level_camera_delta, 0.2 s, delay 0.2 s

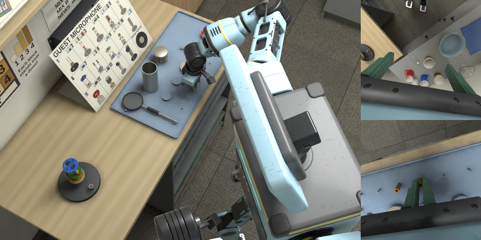R 60 1438 967, 0 100 1, -50 1 -87, 10. L -2 1010 222, 0 100 0, 24 0 -97, 110. Base. Camera 1464, 1 87 49, 100 -1 0

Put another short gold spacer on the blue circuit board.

R500493500500500500490 L500500500 B500500500
